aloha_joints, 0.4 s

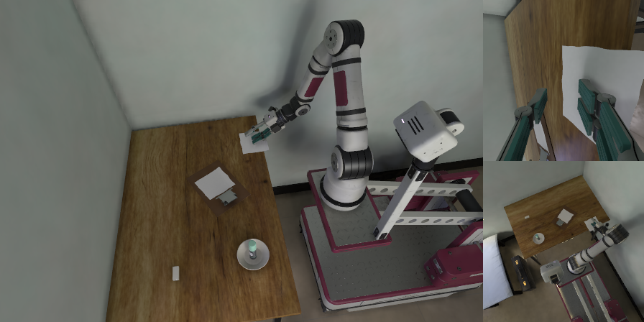R joints 92 33 20 137 -84 -42 -78, 640 -329 785, 82 1 -57, -57 0 -82, 43. Torso joints 248. Camera 753 626 1778, -4 -64 -77, -99 13 -6
[1.609, 0.578, 0.358, 2.398, -1.472, -0.736, -1.357, 0.36, 0.248]

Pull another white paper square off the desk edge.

[1.633, 0.581, 0.376, 2.400, -1.488, -0.722, -1.353, 0.36, 0.248]
